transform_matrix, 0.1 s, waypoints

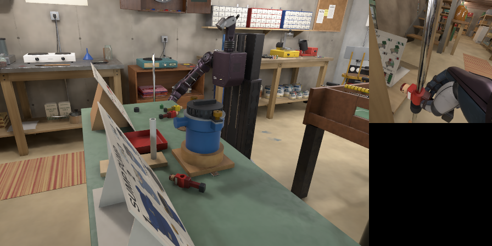R 503 -214 469, 9 48 -87, 99 -12 4, 12, tips 13 24 104, 20 50 106, 5 49 106, -8 36 47, -18 35 42. Base. Camera 1176 1222 1245, -51 -78 -37, -84 54 3
matrix: 0.084 0.992 0.090 0.503 0.868 -0.118 0.482 -0.214 0.489 0.037 -0.872 0.469; gripper: 0.012; thumb: 0.013 0.024 0.104; index: 0.020 0.050 0.106; middle: 0.005 0.049 0.106; ring: -0.008 0.036 0.047; little: -0.018 0.035 0.042
base: 0.000 0.000 0.000

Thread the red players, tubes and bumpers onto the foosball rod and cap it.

matrix: 0.088 0.992 0.095 0.504 0.870 -0.123 0.477 -0.214 0.484 0.040 -0.874 0.462; gripper: 0.000; thumb: 0.014 0.048 0.096; index: 0.018 0.039 0.101; middle: 0.004 0.036 0.100; ring: -0.008 0.035 0.047
base: 0.000 0.000 -0.001
